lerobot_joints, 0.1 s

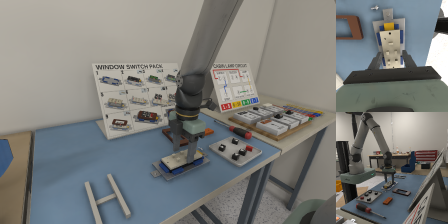R joints -5 27 -5 130 6 24 85, 424 3 43, 0 0 -100, -100 1 0, 58. Torso joints 557. Camera 91 307 346, 76 -54 -36, -56 -82 6
{"j1.pos": -5.0, "j2.pos": 26.7, "j3.pos": -5.2, "j4.pos": 129.5, "j5.pos": 5.9, "j6.pos": 24.0, "j7.pos": 85.5, "grip.pos": 53, "t1.pos": 556.8}

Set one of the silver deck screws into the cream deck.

{"j1.pos": -3.0, "j2.pos": 24.9, "j3.pos": -3.8, "j4.pos": 128.6, "j5.pos": 2.6, "j6.pos": 26.8, "j7.pos": 84.8, "grip.pos": 53, "t1.pos": 555.1}
